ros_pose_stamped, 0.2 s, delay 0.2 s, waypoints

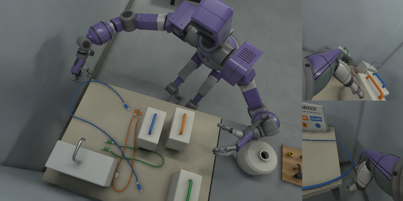R 647 -439 785, 5 42 -91, 99 -13 0, 26, tips 17 19 106, 16 77 107, 6 43 73, -10 41 65. L 465 330 1024, 44 -85 -28, -90 -43 -11, 96, tips 15 12 123, 21 -106 124, 4 -106 125, -13 -107 122. Base. Camera 839 228 1840, -33 -25 -91, -69 72 5
right_pose: {position: {x: 0.6473, y: -0.4393, z: 0.7847}, orientation: {x: -0.733, y: -0.645, z: -0.161, w: 0.144}}
right_gripper: {position: 0.0264}
right_thumb: {thumb_x: 0.0166, thumb_y: 0.0186, thumb_z: 0.1063}
right_index: {index_x: 0.0161, index_y: 0.0767, index_z: 0.1071}
right_middle: {middle_x: 0.0064, middle_y: 0.0434, middle_z: 0.0732}
right_ring: {ring_x: -0.0102, ring_y: 0.0406, ring_z: 0.0650}
left_pose: {position: {x: 0.4647, y: 0.3297, z: 1.0240}, orientation: {x: 0.659, y: -0.453, z: 0.530, w: 0.282}}
left_gripper: {position: 0.0960}
left_thumb: {thumb_x: 0.0150, thumb_y: 0.0120, thumb_z: 0.1231}
left_index: {index_x: 0.0211, index_y: -0.1056, index_z: 0.1242}
left_middle: {middle_x: 0.0040, middle_y: -0.1062, middle_z: 0.1253}
left_ring: {ring_x: -0.0126, ring_y: -0.1069, ring_z: 0.1215}
base: {forward: 0.0000, left: 0.0000, turn_left: 0.000}

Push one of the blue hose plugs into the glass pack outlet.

right_pose: {position: {x: 0.6459, y: -0.4379, z: 0.7887}, orientation: {x: -0.731, y: -0.648, z: -0.160, w: 0.144}}
right_gripper: {position: 0.0271}
right_thumb: {thumb_x: 0.0165, thumb_y: 0.0175, thumb_z: 0.1062}
right_index: {index_x: 0.0159, index_y: 0.0761, index_z: 0.1078}
right_middle: {middle_x: 0.0064, middle_y: 0.0435, middle_z: 0.0740}
right_ring: {ring_x: -0.0102, ring_y: 0.0408, ring_z: 0.0653}
